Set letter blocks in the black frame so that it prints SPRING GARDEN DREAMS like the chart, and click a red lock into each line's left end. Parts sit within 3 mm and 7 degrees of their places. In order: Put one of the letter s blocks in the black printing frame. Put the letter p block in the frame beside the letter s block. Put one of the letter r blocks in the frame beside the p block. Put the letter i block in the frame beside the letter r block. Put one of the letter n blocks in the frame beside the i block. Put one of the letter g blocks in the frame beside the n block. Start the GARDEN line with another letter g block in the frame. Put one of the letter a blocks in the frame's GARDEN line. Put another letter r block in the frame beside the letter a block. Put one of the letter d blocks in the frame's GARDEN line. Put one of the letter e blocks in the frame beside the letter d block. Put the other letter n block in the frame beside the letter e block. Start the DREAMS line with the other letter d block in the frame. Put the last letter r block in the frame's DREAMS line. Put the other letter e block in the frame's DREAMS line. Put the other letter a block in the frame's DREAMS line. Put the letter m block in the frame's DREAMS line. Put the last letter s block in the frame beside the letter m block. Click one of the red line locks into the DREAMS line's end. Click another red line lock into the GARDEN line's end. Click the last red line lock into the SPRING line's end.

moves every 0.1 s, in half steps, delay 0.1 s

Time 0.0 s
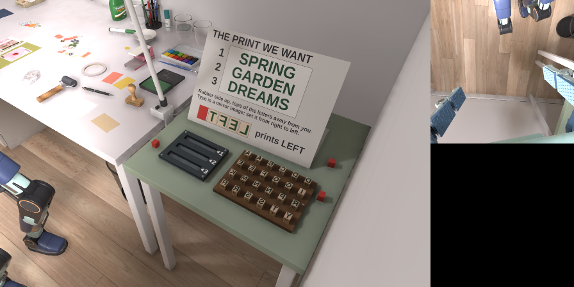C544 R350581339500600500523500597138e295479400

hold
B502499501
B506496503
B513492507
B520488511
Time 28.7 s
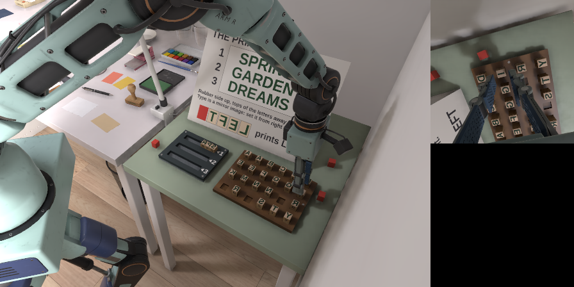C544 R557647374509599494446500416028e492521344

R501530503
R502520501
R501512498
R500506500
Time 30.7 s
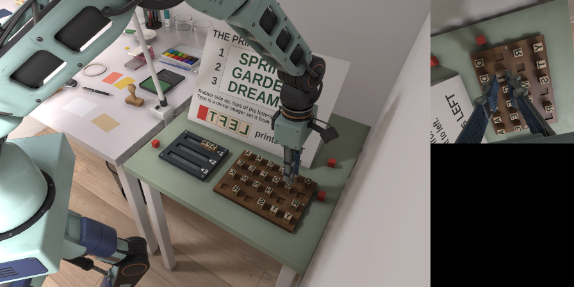C544 R548644379509599494446500416017e488517346

R407500567
R405500566
R405500566
R402500569
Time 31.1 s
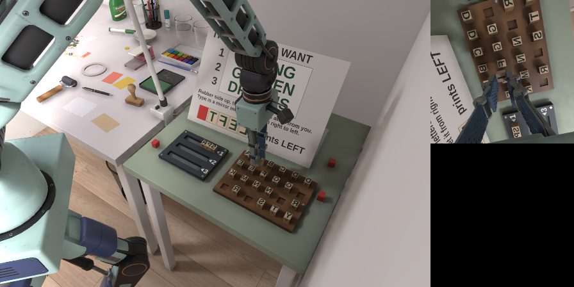C544 R528644393509599494446500416017e479510356

R402500569
R405500566
R406500569502500501500
R408500565
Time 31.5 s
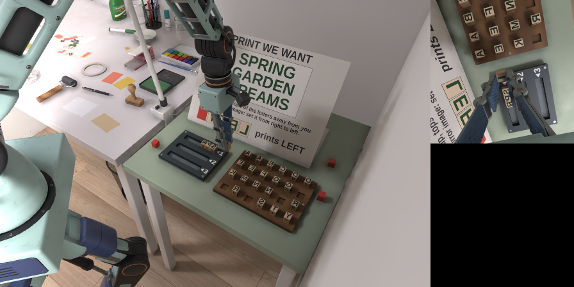C544 R507643408509599494446500416017e469506366

R420502555
R441506540
R461510527
R478510516
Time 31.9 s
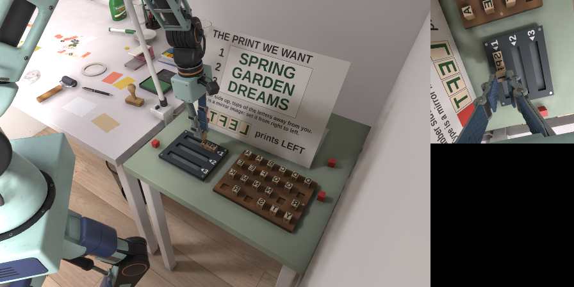C544 R491644418509599494446500416017e462505374

R492506507
hold
R500500500
hold
R500502500
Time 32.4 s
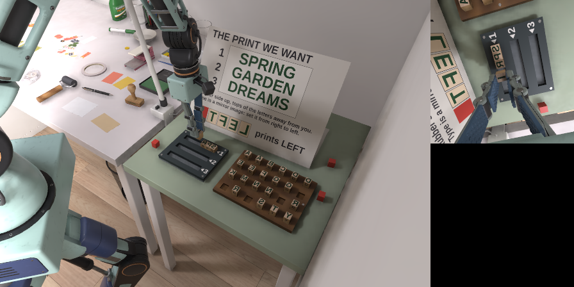C544 R489645420508599494446500416017e461506376

R501512498
R501522498
R501524498
R503522499
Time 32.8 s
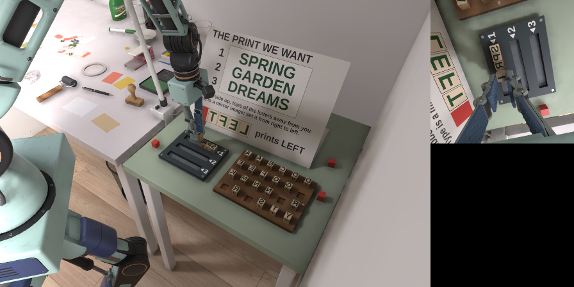C544 R489649419508599494446500416017e462507377

R503520499
R501518498
R500512500
R500508500
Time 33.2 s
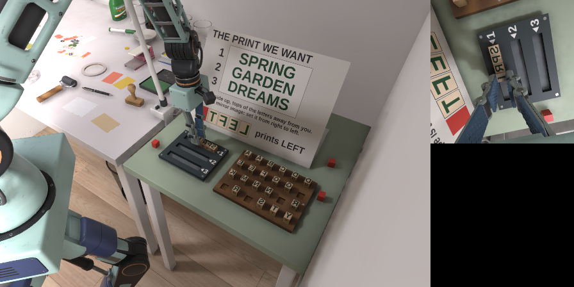C544 R490653419508599494446500416017e463510379

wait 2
R500500500
hold
R500500500500500500511
hold
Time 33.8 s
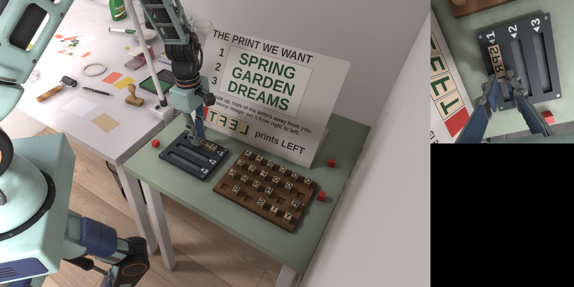C544 R490653419508599494446500416017e463511379

hold
hold
hold
hold
R500488500
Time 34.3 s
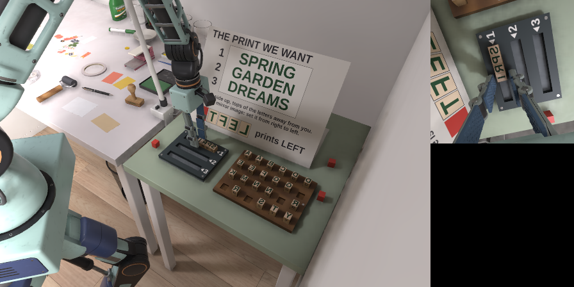C544 R490653419508599494446500416028e463511379

R500474500
R505468496
R513472489
R525484473501500503500
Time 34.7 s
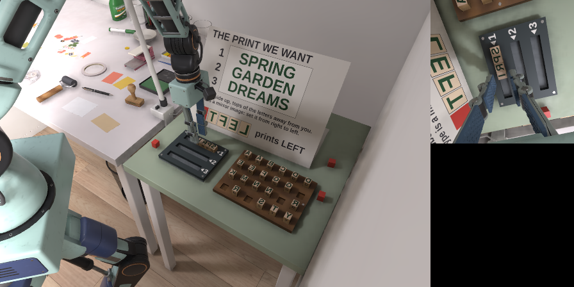C544 R490648419509599495446500416028e462508377

R541494456503500504500
R560500436503500504500
R573502423502500505500
R579500417502500505500e545504438
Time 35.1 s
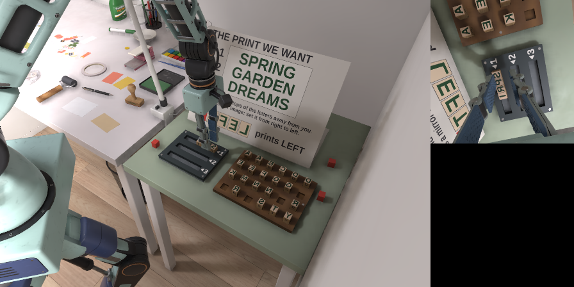C544 R501647408506600496446500416028e467506369

R582500416504500505500e544506437
R581500413504502505500
R578502419502502505500
R565502430503500504500
